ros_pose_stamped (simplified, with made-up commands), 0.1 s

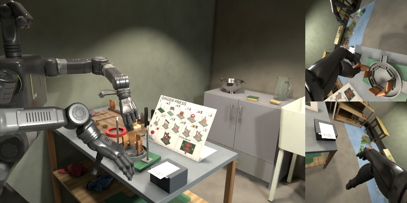R 401 -405 989, 0 0 -100, 99 -17 0, 96, tips 15 -12 123, 21 106 124, 4 106 125, -13 107 122, -28 104 102. L 475 -37 991, 27 4 -96, -1 100 4, 3, tips 15 -37 124, 24 -55 125, 7 -55 126, -10 -42 56, -22 -42 51. Base. Camera 435 -1117 1434, 13 95 -28, 99 -13 1
right_pose: {position: {x: 0.4015, y: -0.4054, z: 0.9892}, orientation: {x: -0.765, y: -0.644, z: 0.000, w: 0.002}}
right_gripper: {position: 0.0960}
right_thumb: {thumb_x: 0.0150, thumb_y: -0.0120, thumb_z: 0.1231}
right_index: {index_x: 0.0211, index_y: 0.1056, index_z: 0.1242}
right_middle: {middle_x: 0.0040, middle_y: 0.1063, middle_z: 0.1253}
right_ring: {ring_x: -0.0125, ring_y: 0.1067, ring_z: 0.1216}
right_little: {little_x: -0.0281, little_y: 0.1044, little_z: 0.1022}
left_pose: {position: {x: 0.4748, y: -0.0374, z: 0.9912}, orientation: {x: -0.001, y: 0.990, z: 0.019, w: 0.137}}
left_gripper: {position: 0.0032}
left_thumb: {thumb_x: 0.0149, thumb_y: -0.0366, thumb_z: 0.1241}
left_index: {index_x: 0.0241, index_y: -0.0548, index_z: 0.1255}
left_middle: {middle_x: 0.0066, middle_y: -0.0548, middle_z: 0.1256}
left_ring: {ring_x: -0.0105, ring_y: -0.0421, ring_z: 0.0563}
left_little: {little_x: -0.0219, little_y: -0.0416, little_z: 0.0509}
base: {forward: 0.0000, left: 0.0000, turn_left: 0.000}

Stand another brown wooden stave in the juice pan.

right_pose: {position: {x: 0.4016, y: -0.4043, z: 0.9897}, orientation: {x: -0.765, y: -0.644, z: 0.000, w: 0.001}}
right_thumb: {thumb_x: 0.0149, thumb_y: -0.0120, thumb_z: 0.1231}
left_pose: {position: {x: 0.4750, y: -0.0389, z: 0.9461}, orientation: {x: 0.002, y: 0.990, z: 0.017, w: 0.139}}
left_gripper: {position: 0.0000}
left_thumb: {thumb_x: 0.0179, thumb_y: -0.0574, thumb_z: 0.1161}
left_index: {index_x: 0.0216, index_y: -0.0444, index_z: 0.1214}
left_middle: {middle_x: 0.0055, middle_y: -0.0452, middle_z: 0.1208}
left_ring: {ring_x: -0.0107, ring_y: -0.0423, ring_z: 0.0560}
left_little: {little_x: -0.0215, little_y: -0.0415, little_z: 0.0509}
base: {forward: 0.0000, left: -0.0001, turn_left: 0.000}
